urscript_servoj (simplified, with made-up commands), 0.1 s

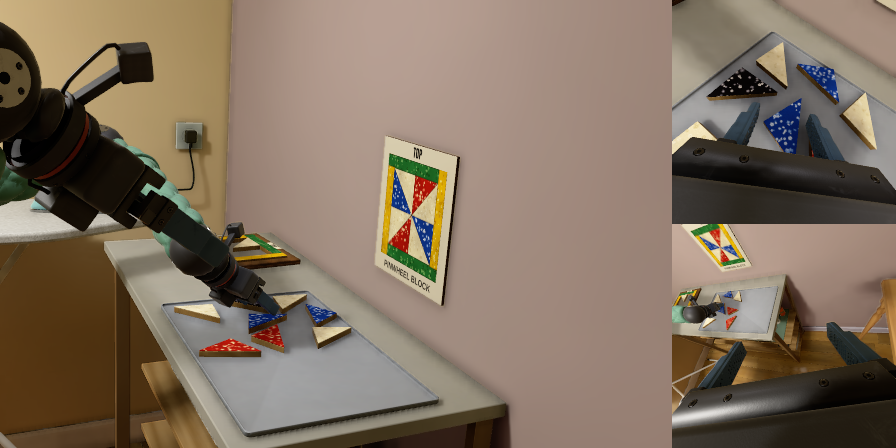R joints -6 76 65 124 -75 93 17, 466 -568 372, 74 32 -60, 31 -94 -12, 110. L joints 102 29 -102 115 -130 99 111, 786 50 45, 69 34 -64, 44 -90 0, 64. Torso joints 467. Base. Camera 311 -1188 540, 44 87 -24, 90 -44 7
right: servoj([-0.0964, 1.3307, 1.1315, 2.1620, -1.3131, 1.6234, 0.3049])
right: rq_move(0)
left: servoj([1.7753, 0.5010, -1.7851, 2.0073, -2.2694, 1.7198, 1.9438])
left: rq_move(107)
set_torso([0.467])
set_base([0.000, 0.000, 0.0000])

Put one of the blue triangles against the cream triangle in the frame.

left: servoj([1.7640, 0.4979, -1.7911, 2.0045, -2.2815, 1.7164, 1.9498])
set_base([0.000, 0.000, 0.0006])
